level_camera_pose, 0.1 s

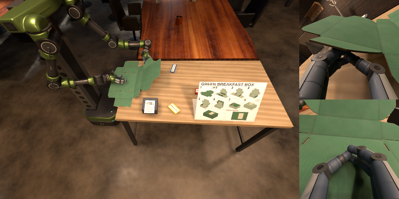R -303 995 913, 95 28 -9, -4 -18 -98, 0, tips 0 -3 145, 12 5 146, -12 6 146. L -76 932 1048, 26 5 -96, -76 63 -17, 0, tips 0 -2 142, 12 -4 145, -12 -4 145. Base. Camera 1817, -6 82 56, 100 7 0
R424749478595528491496482402000t500500500i500500500m500500500 L481733512526505404424563483000t500500500i500500500m500500500 B500500500

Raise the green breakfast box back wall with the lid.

R424752478595531491496483401000t500502499i500498499m500498500 L478731511511495401429570489000t500493496i500508497m500508496
